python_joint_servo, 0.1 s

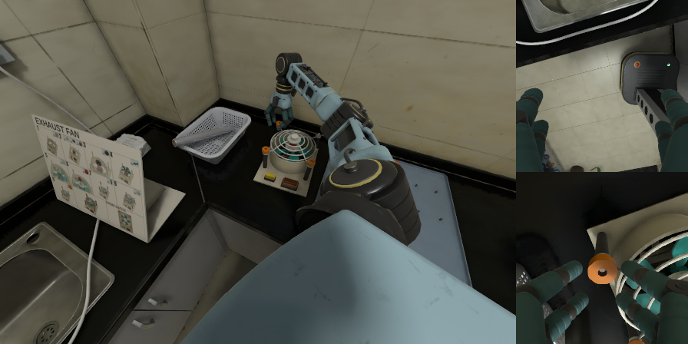R joints 47 65 -25 57 70 -103 161, 457 -571 115, 0 15 -99, -100 -2 0, 37, tips 19 -27 131, 19 27 131, -19 22 130, -19 -23 130. L joints 91 114 -54 136 -62 115 -62, 231 391 296, 0 0 -100, 0 -100 0, 112, tips 19 66 131, 19 -66 131, -19 -66 131, -19 66 131. Torso joints 636. Base. Head -48 51. Camera 103 -57 565, 42 -46 -78, -74 -67 0
right.servo_j([0.828, 1.130, -0.444, 1.002, 1.228, -1.806, 2.804])
right.gripper.move(0.037)
right.move_thumb(0.019, -0.027, 0.131)
right.move_index(0.019, 0.027, 0.131)
right.move_middle(-0.019, 0.022, 0.130)
right.move_ring(-0.019, -0.023, 0.130)
left.servo_j([1.591, 1.986, -0.942, 2.366, -1.081, 2.014, -1.081])
left.gripper.move(0.112)
left.move_thumb(0.019, 0.066, 0.131)
left.move_index(0.019, -0.066, 0.131)
left.move_middle(-0.019, -0.066, 0.131)
left.move_ring(-0.019, 0.066, 0.131)
torso.move(0.636)
base.move(0.000, 0.000, 0.000)
head.move(-0.837, 0.896)

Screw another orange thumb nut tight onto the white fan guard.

right.servo_j([0.849, 1.127, -0.462, 0.994, 1.221, -1.829, 2.666])
right.move_thumb(0.019, -0.026, 0.131)
right.move_middle(-0.019, 0.026, 0.131)
right.move_ring(-0.019, -0.027, 0.131)
